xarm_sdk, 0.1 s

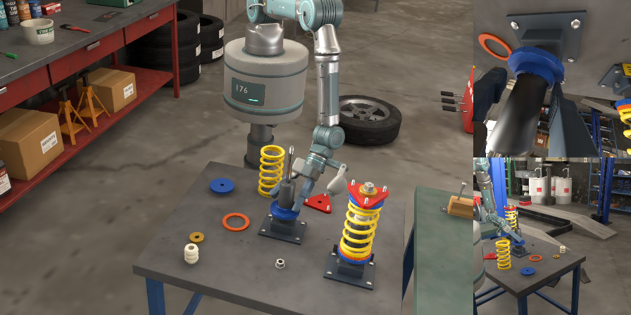R 562 382 113, 67 -11 -73, 16 99 0, 74. Base. Camera 1631 729 972, -76 -39 -53, -48 88 3
arm.set_servo_cartesian([562.3, 381.7, 113.1, -179.7, 43.2, 170.8])
arm.set_gripper_position(696)
base.move(0.0, 0.0, 0.0)

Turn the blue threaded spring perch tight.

arm.set_servo_cartesian([552.6, 383.9, 112.5, -179.6, 43.1, 187.8])
